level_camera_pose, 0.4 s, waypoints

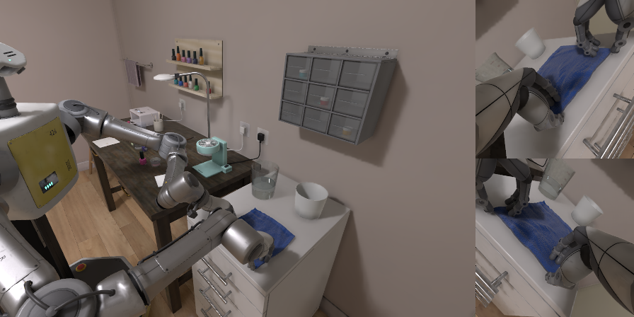R 74 615 490, 2 100 4, 53 -5 85, 26, tips 15 29 134, 24 72 135, 6 71 135, -11 72 131. L -38 615 621, 4 100 1, -94 5 -32, 26, tips 15 -29 134, 25 -72 135, 6 -71 135, -11 -72 131. Camera 603, 1 46 89, 100 -3 0
R519654372502600504553495585026t500500500i500500500m500500500r500500500 L491654405504600501406505468026t500500500i500500500m500500500r500500500

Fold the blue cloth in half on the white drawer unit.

R519654374502600504553495585014t501507500i500495500m500492500r500492500 L492654406504600501406504468016t500496500i500507500m500507500r500508500
